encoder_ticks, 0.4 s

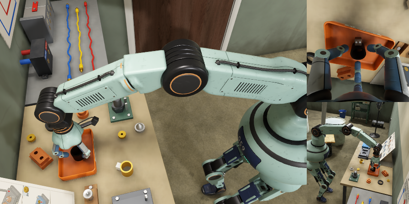R joints 8 60 48 1 65 -85, 659 -101 49, 0 0 -100, 24 97 0, 53, tips 0 -34 146, 30 17 146, -31 17 146. Torso joints 279. Base. Camera 483 319 794, -13 -60 -79, -98 22 0
2144,2731,2589,2062,2783,1082,53,0,-34,146,30,17,146,-31,17,146,279,0,0,2048

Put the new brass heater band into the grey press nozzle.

2139,2646,2665,2060,2794,1073,53,0,-34,146,30,18,146,-30,17,146,279,0,0,2048
